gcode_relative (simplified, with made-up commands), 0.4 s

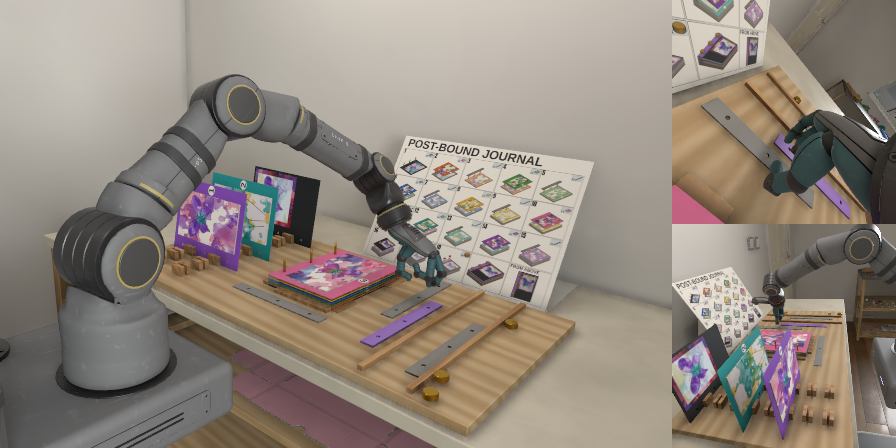R 556 -156 873, 0 0 -100, 1 -100 0, 18, tips 14 18 90, 14 61 92, 5 37 63. Base. Camera -280 -631 1254, 75 60 -28, 64 -77 5

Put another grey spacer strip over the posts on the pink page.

G91 G1 X0.1 Y-0.4 Z-5.5 A0.0 B0.0 C0.0 S18.3
